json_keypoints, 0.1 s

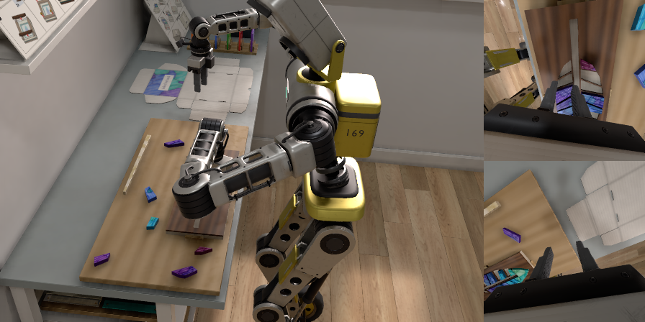R 390 -402 169, 0 0 -100, -29 -96 0, 45. L 304 58 85, 0 0 -100, 93 -38 0, 27. Base. Camera 180 1257 1097, 3 -80 -60, -100 -6 3
{"right": {"points": [389.6, -402.6, 289.2, 399.0, -371.0, 169.3, 380.1, -433.4, 169.1]}, "left": {"points": [303.9, 58.3, 204.7, 325.7, 49.4, 84.7, 282.2, 67.1, 84.6]}, "base": [0.0, 0.0, 0.000]}

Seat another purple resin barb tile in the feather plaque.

{"right": {"points": [389.4, -402.1, 289.4, 398.8, -370.7, 169.5, 380.0, -433.1, 169.4]}, "left": {"points": [306.6, 116.4, 204.7, 325.4, 104.0, 84.5, 286.8, 130.6, 84.8]}, "base": [-0.1, 0.0, 0.000]}
